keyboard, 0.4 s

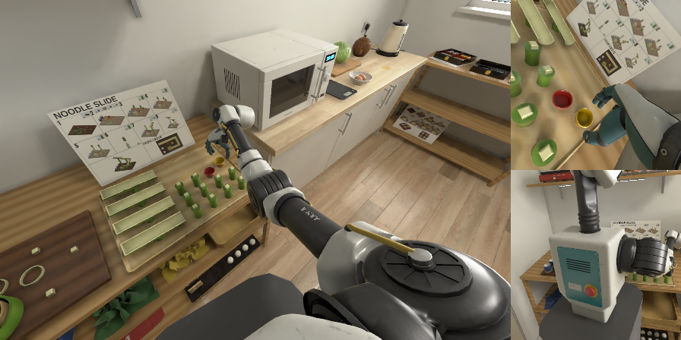R -143 578 597, 0 100 0, -93 0 36, 58, tips 15 10 124, 23 84 126, 6 82 126, -10 41 66, -21 39 60. Base. Head -29 47. Camera 1450, 1 75 66, 100 -2 0

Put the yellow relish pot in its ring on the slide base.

> a5 f39 x14 thumb 0 4 0 index 0 -6 0 middle 0 -7 0
